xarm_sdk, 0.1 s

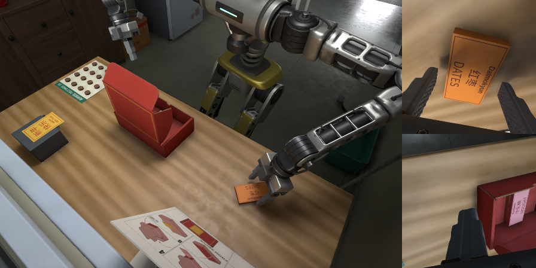R 346 -271 160, 9 43 -90, -34 86 38, 0. L 354 396 34, 28 -19 -94, 55 84 0, 74. Base. Camera 687 496 699, -41 -45 -79, -74 67 1
right.set_servo_cartesian([345.8, -270.9, 160.3, 157.1, 12.9, -164.1])
right.set_gripper_position(0)
left.set_servo_cartesian([353.7, 395.8, 34.0, -180.0, 19.8, 146.8])
left.set_gripper_position(573)
base.move(0.0, 0.0, 0.0)

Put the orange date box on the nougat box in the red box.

right.set_servo_cartesian([345.8, -270.8, 160.3, 157.0, 12.9, -164.1])
left.set_servo_cartesian([355.6, 395.0, 20.0, -180.1, 19.9, 146.8])
left.set_gripper_position(426)
base.move(-0.1, 0.0, 0.0)
